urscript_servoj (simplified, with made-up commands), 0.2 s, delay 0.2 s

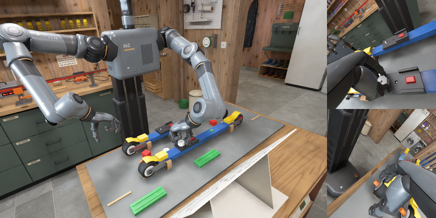R joints 42 109 -85 117 -39 52 60, 318 -310 144, 1 1 -100, -20 98 1, 71, tips 17 3 124, 28 90 125, 6 90 125, -13 41 66. L joints 83 8 -123 32 -20 83 45, 520 -50 89, 0 1 -100, 92 40 0, 21, tips 22 -28 124, 25 -66 124, 6 -65 124, -14 -43 56. Torso joints 788. Base. Camera 1001 -462 576, -74 50 -45, 59 81 -6
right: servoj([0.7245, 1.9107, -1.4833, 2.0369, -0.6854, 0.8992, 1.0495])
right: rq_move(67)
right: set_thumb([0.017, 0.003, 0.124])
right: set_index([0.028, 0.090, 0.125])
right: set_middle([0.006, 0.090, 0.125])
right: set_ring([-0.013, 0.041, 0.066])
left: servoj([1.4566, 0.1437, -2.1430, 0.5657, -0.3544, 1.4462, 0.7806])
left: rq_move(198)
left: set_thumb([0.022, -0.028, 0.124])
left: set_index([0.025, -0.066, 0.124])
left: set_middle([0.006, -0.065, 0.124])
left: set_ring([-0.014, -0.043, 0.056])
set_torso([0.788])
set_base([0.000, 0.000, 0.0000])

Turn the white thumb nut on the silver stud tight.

right: servoj([0.7653, 1.7267, -1.4301, 2.0545, -0.7881, 0.7162, 1.1880])
right: rq_move(64)
right: set_thumb([0.017, 0.002, 0.124])
right: set_index([0.027, 0.091, 0.125])
right: set_middle([0.006, 0.091, 0.125])
left: servoj([1.5330, 0.3155, -2.0938, 0.8062, -0.3729, 1.3597, 0.8678])
left: rq_move(180)
left: set_thumb([0.021, -0.022, 0.123])
left: set_index([0.026, -0.072, 0.124])
left: set_middle([0.006, -0.071, 0.124])
left: set_ring([-0.014, -0.042, 0.058])
